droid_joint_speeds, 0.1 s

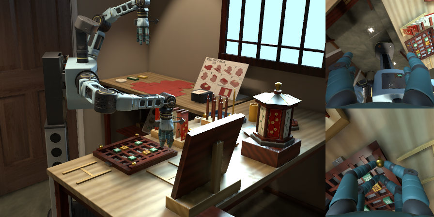R joints 88 80 -95 104 88 -83 112, 434 -400 71, 0 0 -100, 4 -100 0, 13, tips 19 -13 131, 19 16 131, -19 5 131, -19 -6 131. L joints 164 11 -134 64 -20 111 -54, 396 114 502, 0 0 -100, 0 -100 0, 112, tips 19 66 131, 19 -66 131, -19 -66 131, -19 66 131. Torso joints 667. Base. Camera 96 -1971 765, 19 93 -30, 98 -20 2

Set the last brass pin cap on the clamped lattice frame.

[0.10, -0.01, -0.13, 0.00, 0.01, 0.04, 0.01, 1.00, 0.000, 0.000, 0.000, 0.000, 0.000, 0.000, 0.000, 0.000, 0.000, 0.000, 0.000, 0.000, -0.01, 0.00, 0.00, -0.01, 0.00, 0.00, -0.01, 0.00, 0.000, 0.000, 0.000, 0.000, 0.000, 0.000, 0.000, 0.000, 0.000, 0.000, 0.000, 0.000, 0.000, 0.000, 0.000, 0.00]
